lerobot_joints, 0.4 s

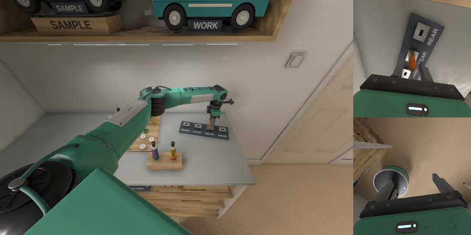R joints 11 78 -16 125 -102 93 -142, 414 -429 145, 0 0 -100, 0 -100 0, 110. L joints 81 17 -93 50 87 -80 151, 770 164 80, -1 0 -100, -88 -47 1, 40. Torso joints 663. Base. Head 31 41. Camera 128 41 661, 64 38 -66, 51 -86 0
{"right_j1.pos": 11.3, "right_j2.pos": 77.9, "right_j3.pos": -16.2, "right_j4.pos": 125.4, "right_j5.pos": -102.3, "right_j6.pos": 93.1, "right_j7.pos": -142.1, "right_grip.pos": 100, "left_j1.pos": 80.7, "left_j2.pos": 17.1, "left_j3.pos": -93.2, "left_j4.pos": 49.9, "left_j5.pos": 87.2, "left_j6.pos": -79.8, "left_j7.pos": 151.2, "left_grip.pos": 37, "t1.pos": 662.6, "forward.pos": 0.0, "left.pos": 0.0, "turn_left.pos": 0.0, "pan.pos": 30.7, "tilt.pos": 41.4}

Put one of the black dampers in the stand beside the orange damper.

{"right_j1.pos": 11.4, "right_j2.pos": 77.9, "right_j3.pos": -16.2, "right_j4.pos": 125.5, "right_j5.pos": -102.4, "right_j6.pos": 93.1, "right_j7.pos": -142.0, "right_grip.pos": 100, "left_j1.pos": 80.7, "left_j2.pos": 18.7, "left_j3.pos": -93.1, "left_j4.pos": 51.6, "left_j5.pos": 87.1, "left_j6.pos": -80.0, "left_j7.pos": 150.3, "left_grip.pos": 37, "t1.pos": 662.7, "forward.pos": 0.0, "left.pos": -0.1, "turn_left.pos": 0.0, "pan.pos": 30.5, "tilt.pos": 41.4}
